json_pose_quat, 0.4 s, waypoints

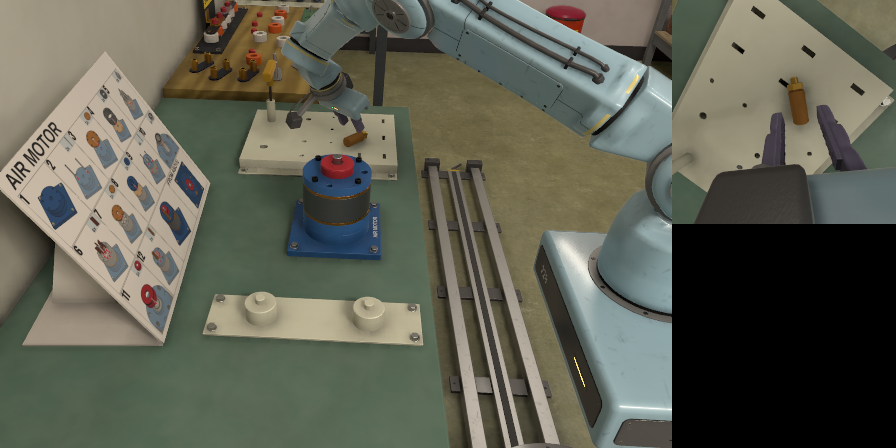R 492 -472 52, -33 -37 -87, -74 67 0, 33. Base. Camera 463 624 574, 3 -81 -58, -100 -5 2
{"arm": {"position": [0.492, -0.472, 0.052], "rotation": [0.234, 0.392, -0.884, 0.103], "gripper": 0.033}, "base": [0.000, 0.000, 0.000]}

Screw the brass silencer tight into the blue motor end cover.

{"arm": {"position": [0.487, -0.468, 0.017], "rotation": [0.238, 0.392, -0.883, 0.105]}}
